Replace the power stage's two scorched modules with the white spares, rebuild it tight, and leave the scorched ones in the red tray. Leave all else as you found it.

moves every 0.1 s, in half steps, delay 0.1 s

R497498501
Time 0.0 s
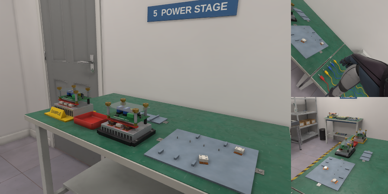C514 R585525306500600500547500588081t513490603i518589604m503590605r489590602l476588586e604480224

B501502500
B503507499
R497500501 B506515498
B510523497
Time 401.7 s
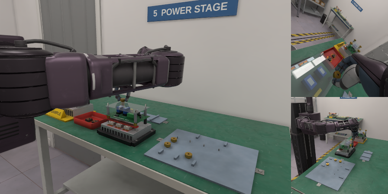C514 R477551441499600499405500530018t513523604i520554605m505554605r492534555l482532550e513511372

R500500500500566496500t500512497i499497499m500496498r500500498l500501498
R500500500499604497500t501519494i499494498m500492496l500500498e547462440
R497498498502614501500t502519493i499492497m500492496r500500497l501500498
R496498500502608501500t503519493i498490497m500490496l501500498
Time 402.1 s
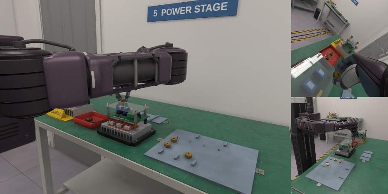C514 R478551441501600499417501556014t512526604i520553605m505552605r492534554l482533549e517508367

R494498499502604501500i498489497r500500498
R496496500500602500500t504518494r500500498l500500498e482426499
R496498500500602500500r500500498l500500498e469430514
R496498500500608500500
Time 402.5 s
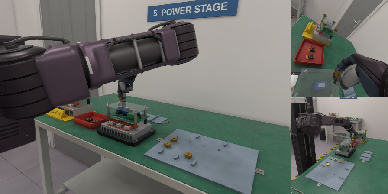C514 R477551441500600500473500596014t511526604i520552605m506552605r492534551l483533546e518495362

R496498500501614498500t505517494i498491497m499491496r500500498l500500498
R496498500501620498500t506516495i499492497r500500498l500501498e430464559
R496498500499624497500t506515495m499492497e405448567
R496498500499624497500r499501499e376434568
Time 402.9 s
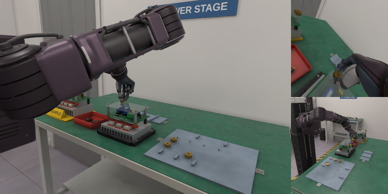C514 R477551441499600500546501589014t512526604i520552605m506552605r492534549l482533544e508486370

R495498501499626497500l500501499e375458566
R497498501499626497500t504516495i498491497r500501499e377480559
R497498501498602499500t502509498i499495499m500496499e395490545
R495496501499558497500t499500500i500501500m500501500r500499500l500499501
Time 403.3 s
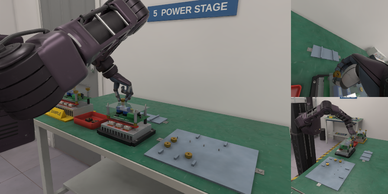C514 R477551441500600500594500535014t513526604i521553605m505551605r491534548l482534543e486478382

R496498500500496500500t500498500i500502500m500503500r500499501e496496500
R498498499500436500500t501496500i500504500m500504500e559500475
R498498499500396500500t501496500i500503500
R498498499500380500500m500502500e598500444
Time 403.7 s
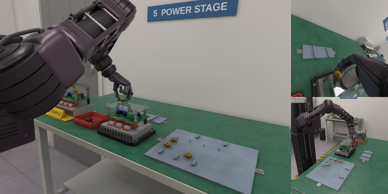C514 R477551441500600500598500518019t513523604i521555605m505555605r492534548l482534544e483476382

R496498500500376500500m500502500r500500501l501500501e613528439
R498500499500378500500r500500502l500500502
R501500498500380500500r500501504l500499502
R500500500500384500500i499501500r500500503
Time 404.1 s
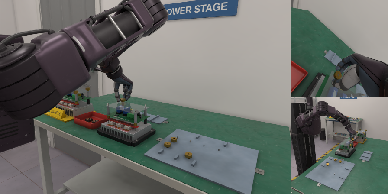C514 R477551441500600500554500584024t513521604i521558605m505558605r492534550l482533545e503480371

R498500499500392500500r500500503l500500501
R499498502500400500500m500501500r500499502l500500501
R499498502502406501500r500500502l500500501e537566485
R498498503502406501500l500500501e534600497
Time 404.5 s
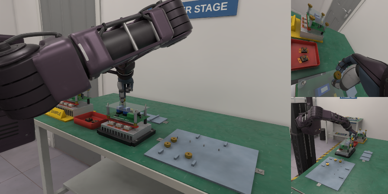C514 R477551440501600499490501599025t513521604i520558605m505558605r492534553l482533546e514487363

R499502502500400500500r500500501l501500501e520628517
R500502500498394499500t500505500i500495500m500495500r500500501l501500503
R498502499498384499500
R496498500502390501500i500495500m500494500l500500502e449526563
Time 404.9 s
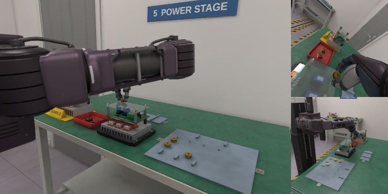C514 R477550441500600500432500573025t513521604i520558605m505559605r492534555l482533548e518507365

R494498499502428501500t500501500i500499500m500499500
R497498498501482498500t500509498i500497499m500496498r500500499l500500499
R498498499500548496500t500517494i499493497m500493496r500500497l500500498
R500500500499594497500t501521492i499492497m500492496l501500498
